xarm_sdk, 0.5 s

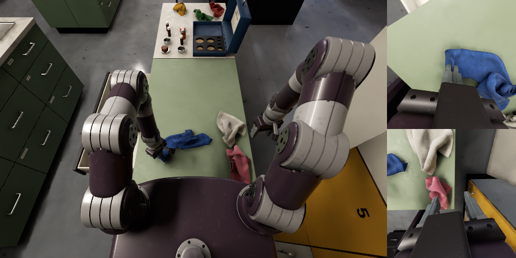R 384 -305 329, 0 0 -100, 17 -99 0, 61. L 347 177 167, 1 0 -100, 83 -56 1, 5. Base. Head 0 60. Camera 10 -1 1026, 50 0 -87, 0 -100 0
right.set_servo_cartesian([384.1, -305.0, 329.4, 180.0, -0.2, 9.9])
right.set_gripper_position(553)
left.set_servo_cartesian([347.2, 176.5, 167.2, 179.5, -0.3, 55.8])
left.set_gripper_position(42)
base.move(0.0, 0.0, 0.0)
head.move(0.0, 60.1)

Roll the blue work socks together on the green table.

right.set_servo_cartesian([384.2, -304.7, 329.4, 180.0, -0.2, 9.9])
left.set_servo_cartesian([318.7, 212.9, 166.6, 179.7, -0.5, 54.4])
base.move(0.2, 0.0, 0.0)
